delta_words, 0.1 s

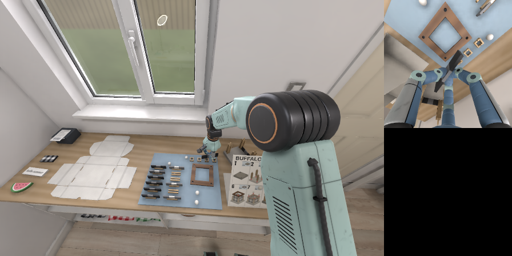R 104 623 434, 0 100 1, -18 -1 98, 0, tips 0 -10 145, 4 5 144, -5 5 145. Base. Camera 790, 0 69 73, 100 0 0

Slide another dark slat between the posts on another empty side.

R right 45 up 8 away 30 ccw 3 open 48t500534474i464477456m537477456 B500500500
